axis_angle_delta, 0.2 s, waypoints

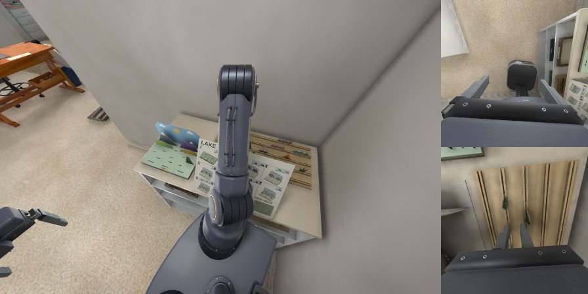R 254 -596 941, 0 0 -100, 21 -98 0, 22. L 420 150 1153, 0 0 -100, 0 -100 0, 110. Base. Head -58 52. Camera 12 -65 1589, 33 -52 -79, -85 -53 0

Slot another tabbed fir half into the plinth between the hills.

right position: 0.2 -2.2 -1.0; rotation: -0.97 -0.16 -0.20 0.2
left position: 0.0 0.0 0.0; rotation: -0.65 -0.76 -0.03 0.1
base: 0.0 0.0 0.0
head: 0.3 0.0
